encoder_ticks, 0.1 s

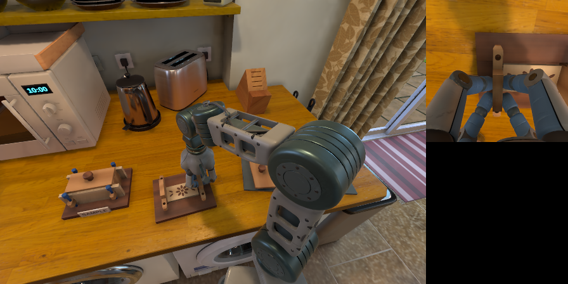R joints -32 -32 0 115 0 65 -20, 338 367 79, 1 1 -100, 11 99 1, 18, tips 0 -17 157, 20 0 157, 0 20 157, -18 0 156. Torso joints 596. Base. Head 21 45. Camera 14 191 625, 66 25 -71, 36 -93 0
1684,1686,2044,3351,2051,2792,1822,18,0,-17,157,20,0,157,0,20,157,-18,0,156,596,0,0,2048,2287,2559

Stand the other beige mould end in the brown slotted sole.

1687,1688,2062,3361,2049,2769,1820,3,0,7,142,-14,-1,134,3,-14,134,14,0,135,595,0,0,2048,2287,2559
